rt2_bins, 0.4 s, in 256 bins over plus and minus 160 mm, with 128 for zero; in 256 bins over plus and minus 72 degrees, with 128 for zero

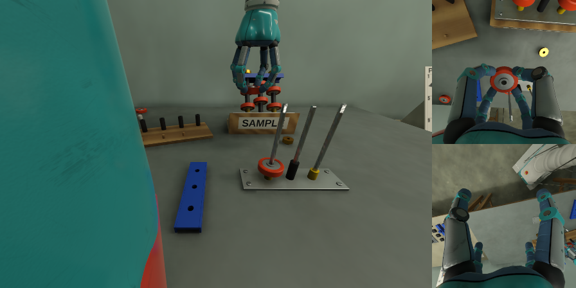R 447 -184 368, 0 0 -100, 0 100 0, 126, tips 0 -73 123, 72 0 123, 0 72 123, -72 0 123. L 379 333 166, 1 3 -100, 96 28 1, 41, tips 0 27 123, 27 0 123, 0 -27 123, -27 0 123. Base. Head 58 30. Camera 124 77 214, 46 74 -50, 85 -53 0

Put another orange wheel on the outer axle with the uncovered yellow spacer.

0 128 128 128 128 128 128 0 128 128 128 128 128 128 128 128 128 128 128 128 144 41 144 128 127 125 202 128 128 128 128 128 128 128 128 128 128 128 128 128 128 128 128 128
